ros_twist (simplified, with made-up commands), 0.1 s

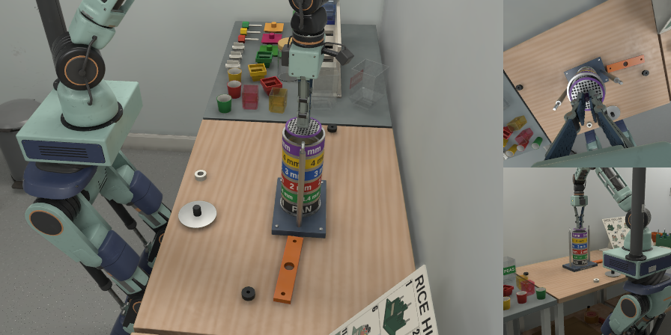R 550 -42 285, 0 0 -100, -12 -99 0, 11. Base. Camera 568 -1011 934, -11 76 -64, 99 12 -2

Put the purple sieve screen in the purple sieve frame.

twist: {linear: {x: 0.000, y: 0.000, z: 0.000}, angular: {x: 0.00, y: 0.00, z: 0.00}}
gripper: {position: 0.000}
cmd_vel: {linear: {x: 0.000, y: 0.000}, angular: {z: 0.00}}
